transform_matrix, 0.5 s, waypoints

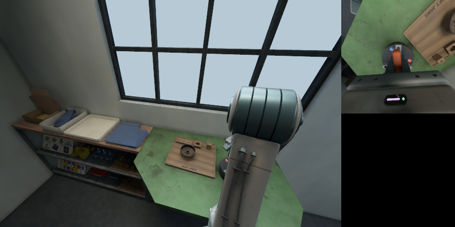R 386 -247 173, 1 0 -100, 91 41 1, 15. Base. Camera 12 137 736, 84 -13 -53, -15 -99 0
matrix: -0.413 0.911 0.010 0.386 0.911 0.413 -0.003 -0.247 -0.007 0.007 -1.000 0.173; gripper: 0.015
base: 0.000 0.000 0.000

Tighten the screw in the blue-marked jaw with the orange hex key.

matrix: -0.999 -0.043 0.005 0.387 -0.044 0.999 -0.007 -0.247 -0.004 -0.007 -1.000 0.173; gripper: 0.000
